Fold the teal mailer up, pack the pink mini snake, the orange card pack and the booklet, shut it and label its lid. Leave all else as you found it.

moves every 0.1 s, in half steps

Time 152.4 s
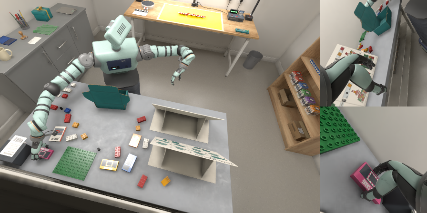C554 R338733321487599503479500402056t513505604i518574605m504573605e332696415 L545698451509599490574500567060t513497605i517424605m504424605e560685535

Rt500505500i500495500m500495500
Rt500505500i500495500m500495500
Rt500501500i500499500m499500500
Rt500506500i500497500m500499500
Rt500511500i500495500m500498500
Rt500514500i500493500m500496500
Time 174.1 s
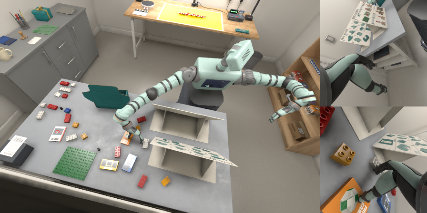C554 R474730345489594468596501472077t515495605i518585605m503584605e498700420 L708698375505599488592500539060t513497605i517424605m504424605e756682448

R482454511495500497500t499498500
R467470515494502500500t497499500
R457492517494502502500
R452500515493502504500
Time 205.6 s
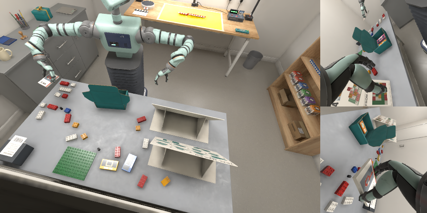C554 R327685429476585453589500455067t513498605i518580605m504576605e296657527 L516685434505599487594500535060t513497605i517424605m504424605e565652512

R545496507500494500500
R592496511500490500500
R606494511500488500500
R608496511500488500500
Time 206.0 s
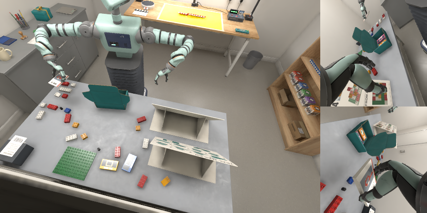C554 R345685430479585451592501461067t513498605i518580605m504576605e296655522 L516685435505599487594500535060t513497605i517424605m504424605e565652512

R608498509499486498500
R608496509499486498500e518536433
R608496509499486498500
R608496509499486498500
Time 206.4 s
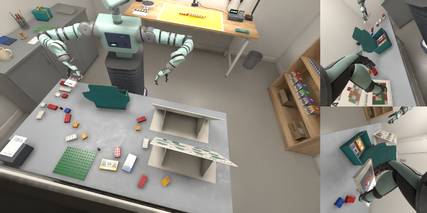C554 R369685432484585449595500470067t513498605i518580605m504576605e300661508 L516685435505599487594500535060t513497605i517424605m504424605e565652512

R608496511500488500500t502513501i499489500m500499500
R606496511500488500500
R603500508499486498500
R602506504499486498500e564538421
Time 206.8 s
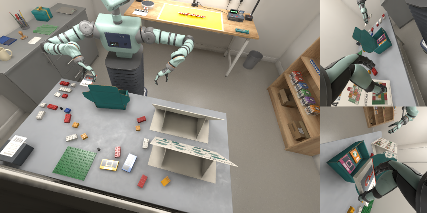C554 R393686433488585448598501479067t514498605i517580605m504576605e310667490 L516685435505599487594500535060t513497605i517424605m504424605e565652512

R598522495499486498500
R590540487499486498500
R579556479499488498500
R570568475500488500500
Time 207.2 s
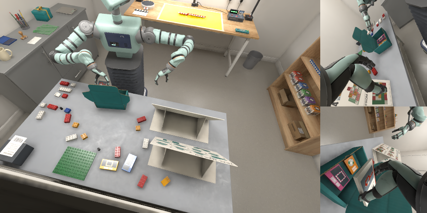C554 R413696429494585448599501489067t514498605i517580605m504576605e325677477 L516685434505599487594500535060t513497605i517424605m504424605e565652512

R561572474500488500500
R552572476499490498500t499513501i499489501
R531570486499494498500
R513566495
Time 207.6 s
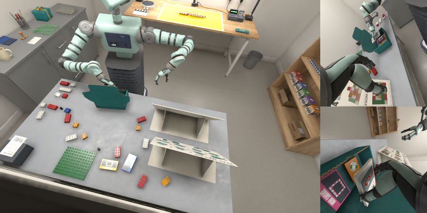C554 R424712424497585448600501495067t513498605i517580605m504576605e336688475 L516685434504599487594500535060t513497605i517424605m504424605e565652512

R500560500
R496554501
R496548501e506534521
R499542502
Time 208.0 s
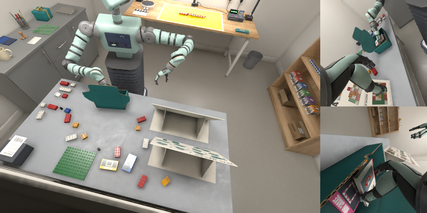C554 R424725424497585448600500495067t513498605i517580605m504576605e338696479 L516685435504599487594500535060t513497605i517424605m504424605e565652512

R499532502
R497520503
R497508503
hold
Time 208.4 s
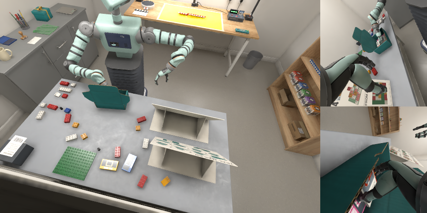C554 R424729424497585447600500495067t513498605i517580605m504576605e338699481 L516685435504599487594500535060t513497605i517424605m504424605e565652512

hold
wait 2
R498496501
R496498501
R496498501
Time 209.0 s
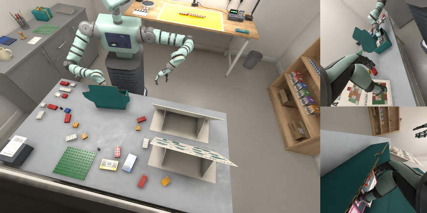C554 R424729424497585447600500495067t512498605i517580605m504576605e338699481 L516685435504599487594500535060t513497605i517424605m504424605e565652512

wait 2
Rt501506501i500494501
Rt500501500i500500501m500500501
Rt500499500i500501500m500501500
Rt500498500i500501500m500502500
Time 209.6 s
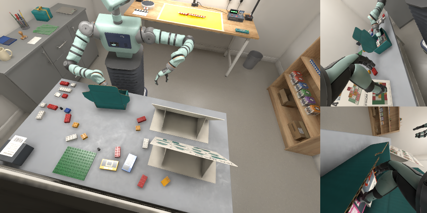C554 R423729424497585447600500495070t512497604i518582605m504577606e338699481 L516685435504599487594500535060t513497605i517424605m504424605e565652512

Rt500498500i500502499m500503499
Rt500497500i500503500m500504500
Rt500494499i500506500m500511500
Rm500510500
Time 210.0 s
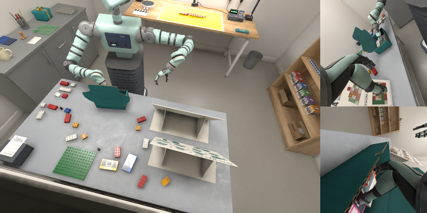C554 R423729424497585447600500495081t512492604i518587605m504585606e338699481 L516685435504599487594500535060t513497605i517424605m504424605e565652512

Ri500504499
hold
hold
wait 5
R499478502t500505501i500490501m500494500 L471502491494522502500t500495500i500505500m500505500
